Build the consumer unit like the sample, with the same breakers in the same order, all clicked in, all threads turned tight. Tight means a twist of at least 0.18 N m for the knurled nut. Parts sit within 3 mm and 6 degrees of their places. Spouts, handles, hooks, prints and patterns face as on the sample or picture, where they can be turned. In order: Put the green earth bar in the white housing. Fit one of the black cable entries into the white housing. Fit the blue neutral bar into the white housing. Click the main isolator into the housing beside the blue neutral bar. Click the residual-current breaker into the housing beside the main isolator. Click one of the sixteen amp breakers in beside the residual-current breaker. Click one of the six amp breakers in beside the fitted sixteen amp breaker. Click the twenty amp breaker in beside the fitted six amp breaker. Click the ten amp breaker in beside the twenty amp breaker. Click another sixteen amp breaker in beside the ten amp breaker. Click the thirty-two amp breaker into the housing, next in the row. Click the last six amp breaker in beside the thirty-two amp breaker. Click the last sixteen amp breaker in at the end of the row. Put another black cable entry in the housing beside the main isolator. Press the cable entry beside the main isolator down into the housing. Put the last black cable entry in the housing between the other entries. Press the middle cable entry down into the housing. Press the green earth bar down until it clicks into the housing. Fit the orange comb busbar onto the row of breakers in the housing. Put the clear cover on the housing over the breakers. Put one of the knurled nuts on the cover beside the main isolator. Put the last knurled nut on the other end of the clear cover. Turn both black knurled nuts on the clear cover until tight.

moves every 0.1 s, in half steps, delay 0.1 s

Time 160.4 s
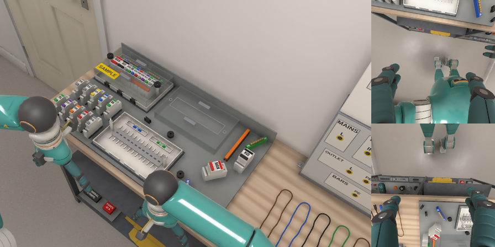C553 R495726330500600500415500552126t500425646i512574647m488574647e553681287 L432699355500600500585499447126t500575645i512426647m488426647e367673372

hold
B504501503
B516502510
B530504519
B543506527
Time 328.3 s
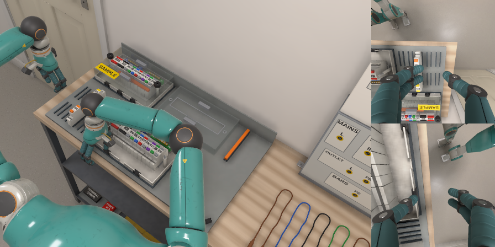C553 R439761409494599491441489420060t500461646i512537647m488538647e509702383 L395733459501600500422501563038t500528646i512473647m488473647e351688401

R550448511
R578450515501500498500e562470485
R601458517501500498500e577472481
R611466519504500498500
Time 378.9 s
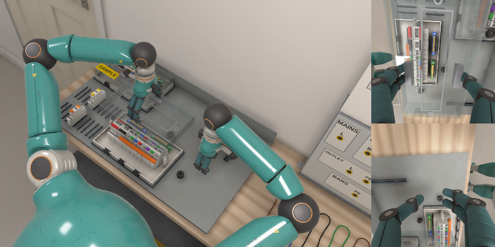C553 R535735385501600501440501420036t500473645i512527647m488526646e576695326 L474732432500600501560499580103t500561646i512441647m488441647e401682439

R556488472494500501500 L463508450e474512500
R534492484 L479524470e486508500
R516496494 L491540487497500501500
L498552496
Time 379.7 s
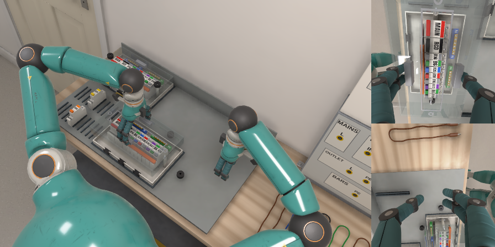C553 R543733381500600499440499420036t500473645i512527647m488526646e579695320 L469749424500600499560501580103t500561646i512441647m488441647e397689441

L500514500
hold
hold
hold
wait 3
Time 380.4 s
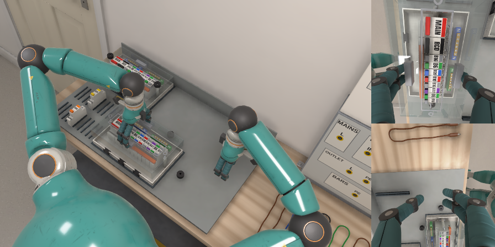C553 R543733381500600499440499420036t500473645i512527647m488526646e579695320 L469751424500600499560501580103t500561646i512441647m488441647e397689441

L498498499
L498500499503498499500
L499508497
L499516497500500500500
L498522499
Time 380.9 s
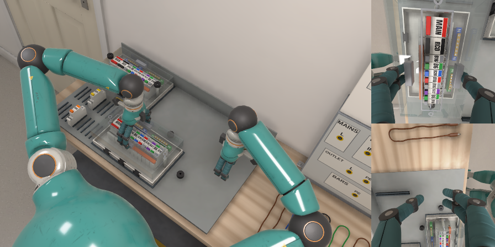C553 R543733381500600499440499420036t500473645i512527647m488526646e579695320 L469753423500600500560500580103t500561646i512441647m488441647e397690441

L499522502
L500518500
R500500500 L501514498e503498499
Le501496498
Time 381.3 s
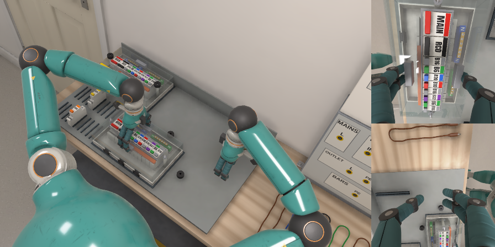C553 R543733381500600499440499420036t500473645i512527647m488526646e579695320 L468757424500600500560500580103t500561646i512441647m488441647e397691442

L500500500
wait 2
L500502500t500473501i500522501m500522501
L500504500t500499500i500500501m500500501
Lt500501500i500499500m500499500
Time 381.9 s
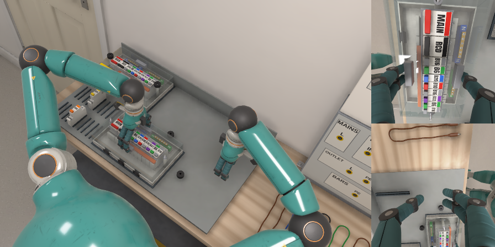C553 R543733381500600499440499420036t500473645i512527647m488526646e579695320 L468757424500600500560500580105t500562646i512440647m488440647e397690442

L500502500t500502500i500498500m500498500
L500494500t500503500i500497500m500497500
L500484500t500508500i500493500m500493500
L500470500t500512499i500488500m500489500
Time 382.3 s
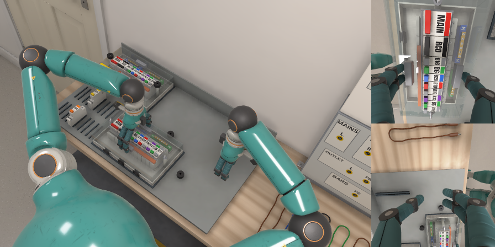C553 R543733381500600499440499420036t500473645i512527647m488526646e579695320 L469756424500600500560500580115t500567645i512435647m488435647e397690442

L500462500t500508500i500492500m500492500
L500468500t500503500
L500480500
L500490500
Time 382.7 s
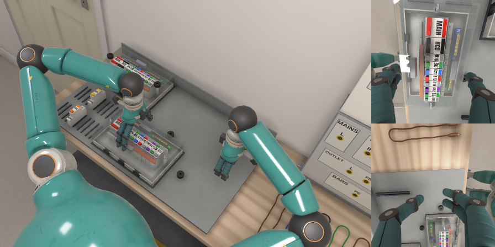C553 R543733381500600499440499420036t500473645i512527647m488526646e579695320 L468749424500600500560500580126t500575645i512427647m488427647e396689441

hold
hold
hold
L510496507500496500500t500491500i500509500m500509500
L521492511500490500500t500487500i500512500m500512500
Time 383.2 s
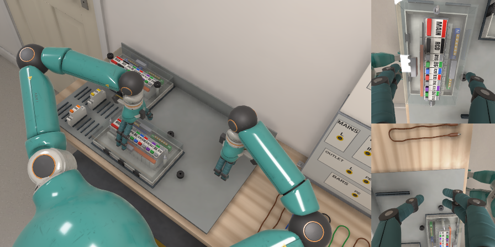C553 R543733381500600499440499420036t500473645i512527647m488526646e579695320 L469748424500600500559500580126t500574645i512427647m488427647e397688441

L531490515500474500500t500488500i500511500m500511500
L537488519500456500500t500491500i500511500m500511500e532484502
L543488523500440500500t500494500i500511500m500511500e538482501
L548488526500428500500t500495500i500511500m500511500e540484500
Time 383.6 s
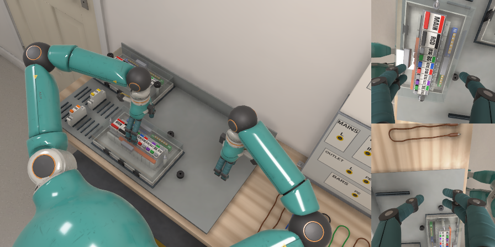C553 R543733381500600499440499420036t500473645i512527647m488526646e579695320 L476746428500600500537500593099t500559646i512443647m488443647e404685441

L548492526500424500500t500494500i500511500m500511500e543486499
L550496525501422498500t500493500i500511500m500511500e543488499
L550502525501422498500t500492500i500511500m500511500e544488498
L549510524500422500500t500492500i500512500m500512500
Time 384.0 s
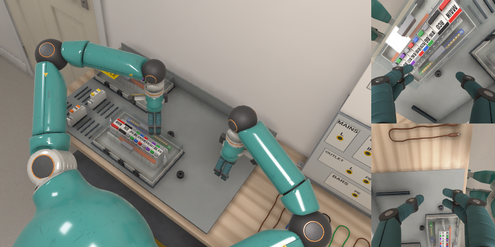C553 R543733381500600499440499420036t500473645i512527647m488526646e579695320 L487745433500600500480500598078t500552646i512456647m488456647e415683441

L543520523500420500500t500491500i500511500m500510500
L537534519500424500500t500491500i500505500m500505500
L526548515501440498500t500491500i500504500m500504500
L516560508501456498500t500497500i500501500m500501500
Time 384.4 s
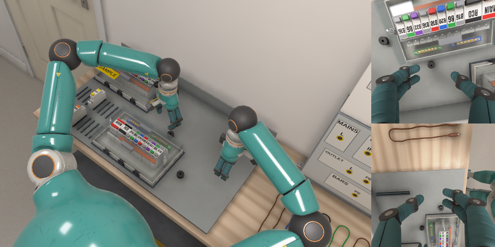C553 R543733381500600499440499420036t500473645i512527647m488526646e579695320 L496750438500600499430500571058t500541646i512467647m488466647e423684442

L507564504500476500500t500490498i500510498m500511498
L502562501t500497500i500501500m500501500
L500550500t500495500i500499500m500499500
L500536500e505508503
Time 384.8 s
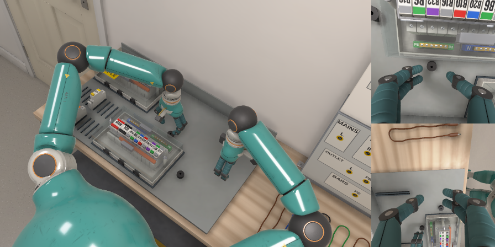C553 R543733381500600499440499420036t500473645i512527647m488526646e579695320 L497764439499600499419500559046t500534645i512471646m488471646e426688444

L500518500
hold
hold
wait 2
L499504497t500495500i500505500m500505500
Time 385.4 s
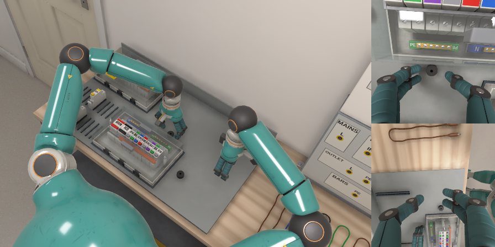C553 R543733381500600499440499420036t500473645i512527647m488526646e579695320 L497767439500600499420500559046t500532645i512469647m488469647e426689444

L499508497501500498500
L500514500t500495500i500505500m500505500
L500518500t500495500i500505500m500505500
L500516500t500495500i500505500m500505500
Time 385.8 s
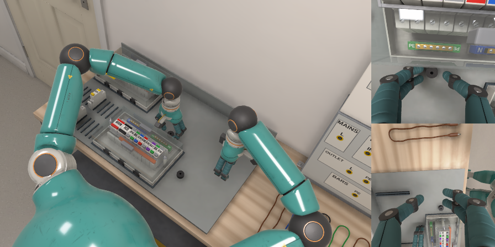C553 R543733381500600499440499420036t500473645i512527647m488526646e579695320 L497770439501600500420500559035t500526645i512475647m488474647e426690444

L500512500t500495500i500505500m500505500
Lt500495500i500505500m500505500
Lt500495500i500505500m500505500
Lt500495500i500505500m500505500
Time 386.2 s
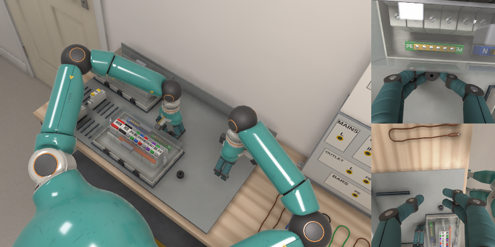C553 R543733381500600499440499420036t500473645i512527647m488526646e579695320 L497772439501600500420500559022t500520645i512481647m488480647e427690444

Lt500495500i500505500m500505500
Lt500501500i500505500m500501500
L500498500t500501500i500505500
L500488500t500493497i500503498m500505498
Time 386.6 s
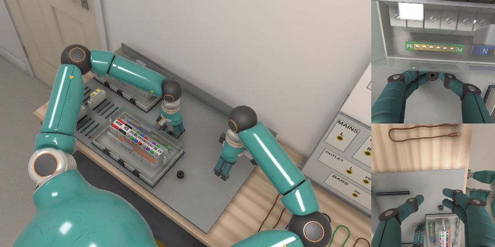C553 R543733381500600499440499420036t500473645i512527647m488526646e579695320 L497772439501600500420500559019t500520646i512485647m488482647e427690444

L500472500t500485495i500506497m500510497
L500452500t500488496i500504498m500507498
L499434502t500489496i500507497m500509497
L489426502500506500500i500508497m500510496
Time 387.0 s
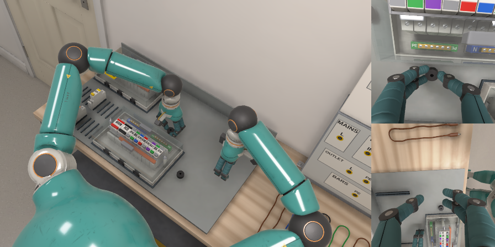C553 R543733381500600499440499420036t500473645i512527647m488526646e579695320 L497762439501600500420501559016t500516645i512484646m488483647e425687443

L476424501500512500500
L456434502500518500500m500510497e450476489
L435446505499526502500m500509497
L414462509499530502500
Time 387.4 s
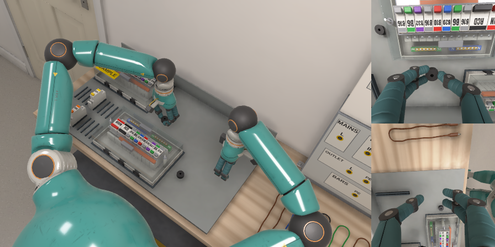C553 R543733381500600499440499420036t500473645i512527647m488526646e579695320 L488747439501600500429501570015t500516645i512485646m488483646e413682441

L398476510500534500500t500489495i500508497m500510496
L386488510500536500500t500488495i500509497m500511496
L379498510499538502500t500486495i500510497m500512496
L385504509499536502500t500485494i500511496m500513496
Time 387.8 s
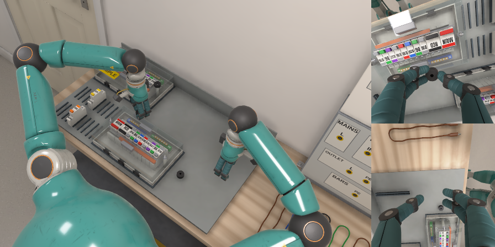C553 R543733381500600499440499420036t500473645i512527647m488526646e579695320 L463744441501600499450501587015t500516645i512485646m488483646e388689438

L395508511501530503500
L416516508501518503500m500513495
L443524504499508502500
L472526503
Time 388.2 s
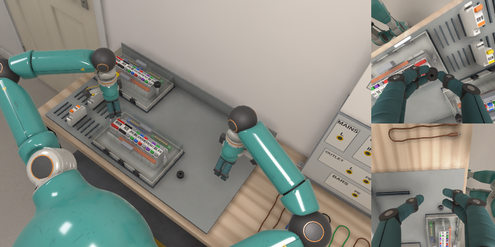C553 R543733381500600499440499420036t500473645i512527647m488526646e579695320 L444747443501600499464501593015t500516645i512485646m488483646e371698432

L492522502
L500516500
hold
L500502500
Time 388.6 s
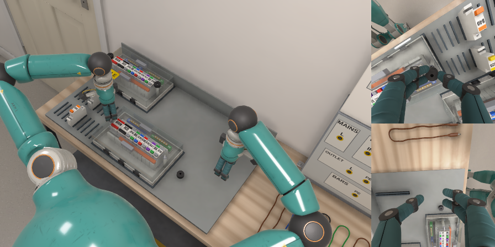C553 R543733381500600499440499420036t500473645i512527647m488526646e579695320 L443751443500600499464501593015t500516645i512485646m488483646e370699431

hold
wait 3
L500500500498500499500
L500500500497500498500
L500506500
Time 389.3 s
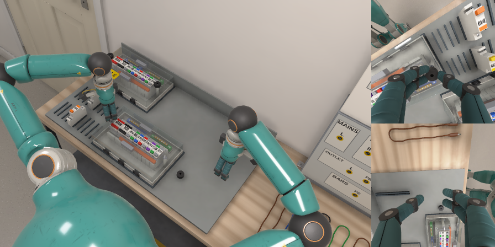C553 R543733381500600499440499420036t500473645i512527647m488526646e579695320 L443751443501600498464502593015t500516645i512485646m488483646e370699431

L500510500
L500514500
L500514500
L500514500
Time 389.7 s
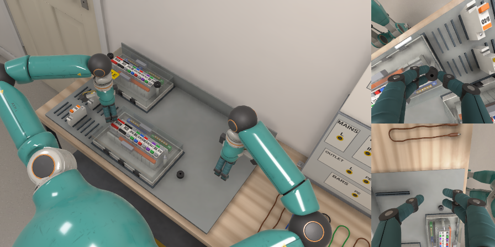C553 R543733381500600499440499420036t500473645i512527647m488526646e579695320 L443754443501600498464503593015t500516645i512485646m488483646e370699431

L500512500
hold
hold
hold
R490508505t500494500i500505500m500506500 Lt500493497i500506498m500507498
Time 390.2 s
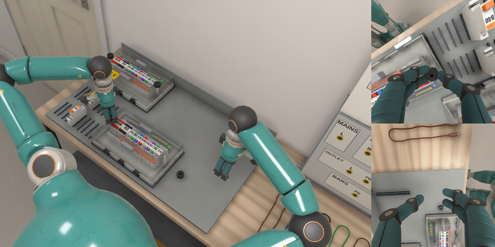C553 R543733381500600499440499420036t500473645i512527647m488526646e579695320 L443755443501600498464503593015t500516645i512485646m488483646e370700431

R476518511500496500500 Lt500501500i500501500m500501500
R459534519500486500500 Lt500501500i500498500m500499500
R442546527500478500500 L500500500t500502500i500497500m500497500
R426558533500466500500 L501490498502500501500t500503500i500496500m500496500
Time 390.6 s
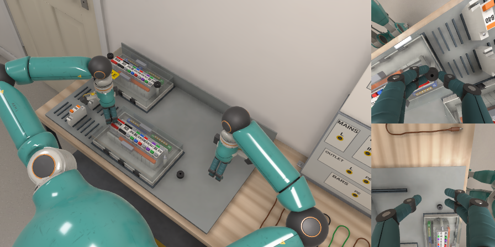C553 R537739384500600499446499416047t500467645i512531647m488531646e577698327 L443755443501600498464503593018t500518645i512483646m488482647e370700431

R416568538500458500500e472528570 L503478495503500502500t500505500i500495500m500495500
R413572539500456500500e464532574 L503478495m500497500
R417572537502458501500e461538572 L501488498m500499500
R433568530502468501500e467538555 L500496500
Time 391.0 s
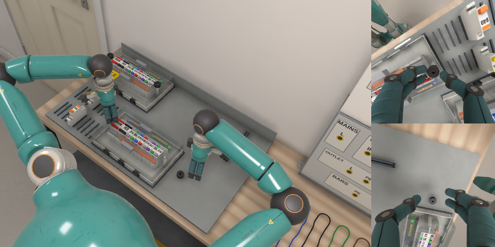C553 R518754392501600498475498403047t500467645i512532647m488532646e569705343 L443751442500600499464501593028t500523645i512479646m488477647e370699431

R450560522502480501500e475532539 L500498500i500499500
R474548511e486526522
R492534505e498520506
R500518500e504508498
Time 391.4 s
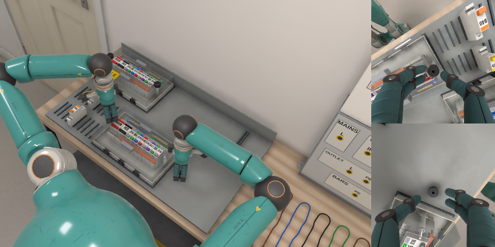C553 R509766396501600499487499401047t500467645i512532647m488532646e565711349 L443751442500600499464501593028t500523645i512478646m488477647e370699431

R501504498500500500500
hold
hold
hold
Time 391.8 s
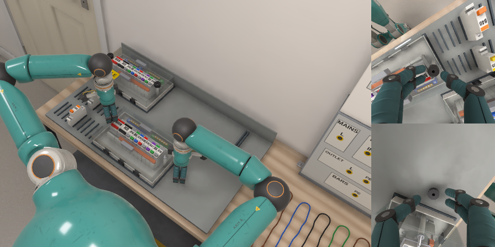C553 R509767396501600499487499401047t500467645i512532647m488532646e565711349 L443751442500600499464501593028t500523645i512478646m488477647e370699431

R502504501t500505500i500494500m500495500 L500502500t500495500i500505500m500505500
R502508501 L500504500500498500500
R500514500t500505500i500494500 L500502500500480500500i500505500m500505500
R500518500t500505500i500494500m500495500 L500498500500458500500t500495500i500505500m500505500
R500516500t500505500i500494500 L500498500500438500500i500505500m500505500
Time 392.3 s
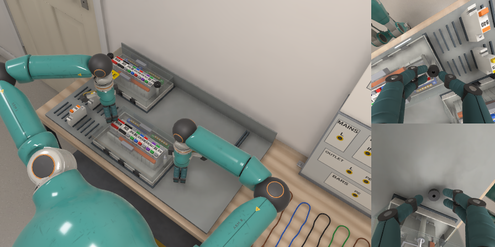C553 R509770396501600499487499401037t500472645i512526647m488527646e566713349 L443751442500600499454501589019t500518645i512482646m488482647e370699431

R500512500t500505500i500494500m500496500 L502500501500424500500t500496500i500505500m500505500
Rt500505500i500494500m500496500 L502500501500418500500t500496500i500505500m500505500
Rt500505500i500494500m500496500 L500500500500420500500t500498499i500502499m500502499
Rt500505500i500494500m500496500 L500500500500432500500t500493497i500505498m500506498
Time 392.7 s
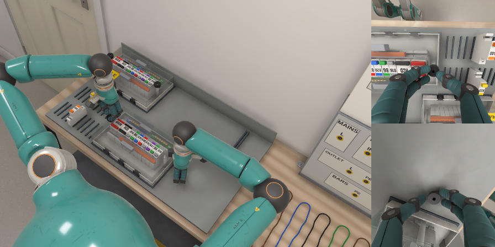C553 R510772396501600499487499401025t500479645i512518647m488522646e566714349 L444751442500600499413501550008t500513645i512488647m488488647e370699431

Rt500505500i500494500m500496500 L500502500500448500500t500498499i500501499m500502499
Rt500505500i500494499m500496500 L500510500500472500500t500494498i500505498m500506498
R500498500t500499500i500499499m500495500 L500518500500496500500t500490496i500508497m500508497
R500490500t500504498i500496498m500498499 L500514500500528500500t500489495i500510497m500509496
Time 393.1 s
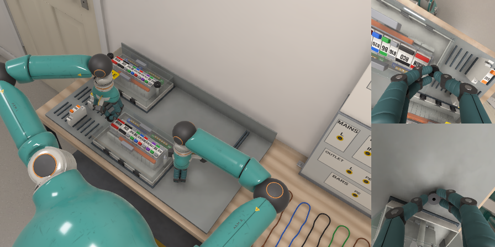C553 R509772396501600499487499401017t500482646i512514647m488519647e566714349 L444752442501600499402501521000t500508643i512492645m488493645e370699431

R499478502500496500500t500511496i500491497m500494498 L497510501500558500500t500494497i500506498m500506498
R498460503500486500500t500516494i500489496m500492497 L496510500499586502500t500495498i500505499m500505499
R496444502500476500500t500512496i500491497m500493498 L494508501501606503500t500508504i500494504m500494503
R494432506500462500500i500490496m500492497 L494508501502616501500i500492504
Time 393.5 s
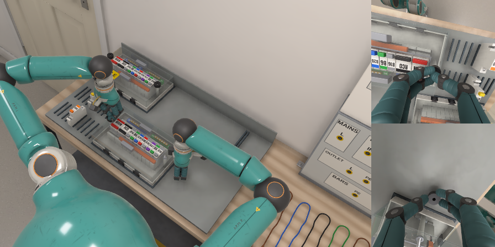C553 R509765397500600499495499400015t500484645i512513647m488518646e565710349 L444753442501600499424501565000t500504642i512495643m488496643e370699431

R489426510500450500500 L496510502500618500500i500492505
R476428515500446500500e472464518 L497512501499618502500t500506503i500492504m500495502
R465438520498446499500e462464526 L497512501499618502500t500507504i500492505m500495503
R458460528498452499500 L496512502500616500500t500507504i500491505m500494503
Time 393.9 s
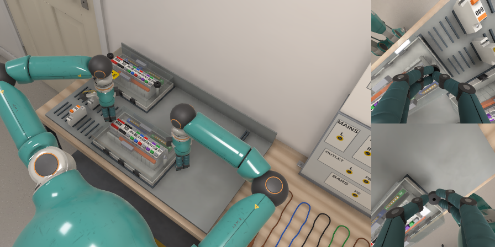C553 R505749399500600499531499405015t500483645i512513647m488518646e559702353 L444752442500600499501501600000t500507643i512493645m488493645e370699431

R453482532500462500500 L496514502500616500500t500508504
R459506526500476500500 L497514501499618502500i500491504m500495502
R471518519500486500500 L497514501499618502500t500508503m500495502
R485524512 L496516502500618500500t500508503i500490504m500495502
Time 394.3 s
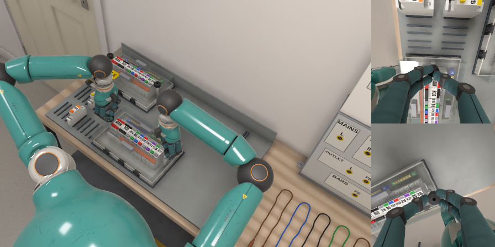C553 R496746404501600499554498416015t500483645i512513647m488518646e551703359 L444752442500600500577500564000t500508645i512492646m488491646e371699431

R495522504 L498516503500618500500t500509503
R499516502 L498516503499616502500t500509503m500494502
L498516503499616502500t500509503i500489503
R501504503 L498516503500618500500t500509503
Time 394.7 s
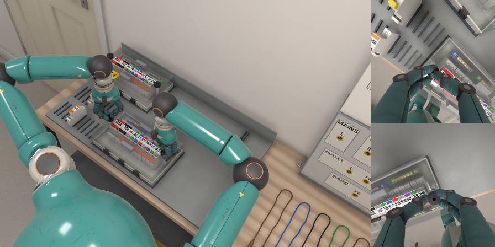C553 R495750405501600499555499417015t500483645i512513647m488518646e551705360 L443752442500600500598500482001t500510645i512491646m488491646e370699431

R501502503 L500516504500618500500
L501516503499618502500t500510503
L501516503499618502500
L501516503500616500500
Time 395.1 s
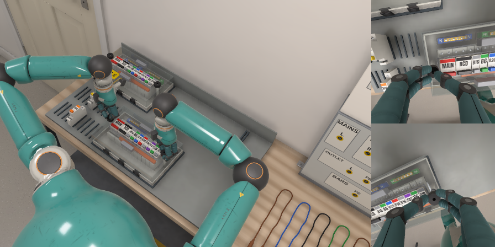C553 R495751405501600499555499417015t500483645i512513647m488518646e551705360 L443752442500600500550500413003t500510645i512489646m488490646e370699431

L501516503500616500500i500491504
L500516500499618502500t500509504i500500501m500494503
L500516500499618502500i500506498
L500516500499618502500i500508497
